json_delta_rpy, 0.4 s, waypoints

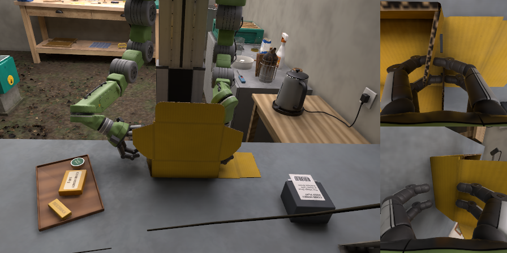R 543 -157 59, 2 82 -57, 1 57 82, 46, tips 18 -31 131, 18 31 130, -18 31 130, -18 -31 131. L 566 118 10, 11 -2 -99, 4 100 -2, 0, tips 17 -12 129, 18 -27 138, -18 -8 124, -18 8 126. Base. Camera 1347 -79 674, -84 9 -54, 7 100 6

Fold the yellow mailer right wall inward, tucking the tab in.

{"right": {"position": {"x": 2.2, "y": 34.3, "z": 12.7}, "rotation": {"roll": -6.7, "pitch": 0.2, "yaw": 0.0}, "thumb": {"thumb_x": 0.0, "thumb_y": -0.1, "thumb_z": 0.0}, "index": {"index_x": 0.0, "index_y": 0.2, "index_z": 0.1}, "middle": {"middle_x": 0.0, "middle_y": -0.6, "middle_z": -0.5}, "ring": {"ring_x": 0.0, "ring_y": 0.4, "ring_z": -0.2}}, "left": {"position": {"x": -2.1, "y": -0.7, "z": -15.6}, "rotation": {"roll": 1.0, "pitch": -0.2, "yaw": 0.7}, "thumb": {"thumb_x": 0.4, "thumb_y": -11.8, "thumb_z": -12.5}, "index": {"index_x": 0.0, "index_y": 10.3, "index_z": 2.3}, "middle": {"middle_x": 0.0, "middle_y": 8.0, "middle_z": -4.5}, "ring": {"ring_x": 0.0, "ring_y": -8.5, "ring_z": -6.0}}, "base": {"forward": 0.0, "left": 0.2, "turn_left": 0.0}}
